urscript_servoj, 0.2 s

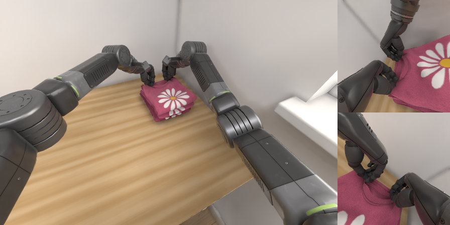R joints 78 7 -24 45 37 -66 -10, 767 -133 64, 9 10 -99, 92 38 12, 0, tips 16 46 122, 21 57 126, 4 56 125, -13 51 122, -27 53 109. L joints 97 1 -87 33 98 -47 -11, 731 -41 63, 3 -13 -99, -77 64 -10, 0, tips 14 -51 120, 21 -56 125, 5 -54 124, -12 -52 122, -28 -54 109. Torso joints 179. Base. Camera 166 -16 479, 67 -14 -73, -18 -98 3
servoj([1.3620, 0.1226, -0.4126, 0.7793, 0.6374, -1.1540, -0.1763]) # right
rq_move(255) # right
set_thumb([0.016, 0.046, 0.122]) # right
set_index([0.021, 0.057, 0.126]) # right
set_middle([0.004, 0.056, 0.125]) # right
set_ring([-0.013, 0.051, 0.122]) # right
set_little([-0.027, 0.053, 0.109]) # right
servoj([1.6905, 0.0151, -1.5266, 0.5825, 1.7152, -0.8202, -0.1865]) # left
rq_move(255) # left
set_thumb([0.014, -0.051, 0.120]) # left
set_index([0.021, -0.056, 0.125]) # left
set_middle([0.005, -0.054, 0.124]) # left
set_ring([-0.012, -0.052, 0.122]) # left
set_little([-0.028, -0.054, 0.109]) # left
set_torso([0.179])
set_base([0.000, 0.000, 0.0000])

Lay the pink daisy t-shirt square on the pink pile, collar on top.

servoj([1.3730, 0.1219, -0.4115, 0.7765, 0.6379, -1.1623, -0.1750]) # right
set_thumb([0.017, 0.058, 0.116]) # right
set_index([0.020, 0.045, 0.121]) # right
set_middle([0.004, 0.051, 0.122]) # right
set_ring([-0.012, 0.051, 0.122]) # right
servoj([1.7005, 0.0156, -1.5231, 0.5855, 1.7140, -0.8296, -0.1808]) # left
set_thumb([0.017, -0.057, 0.116]) # left
set_index([0.020, -0.046, 0.121]) # left
set_middle([0.004, -0.052, 0.123]) # left
set_little([-0.028, -0.053, 0.109]) # left
set_base([0.000, 0.000, -0.0001])
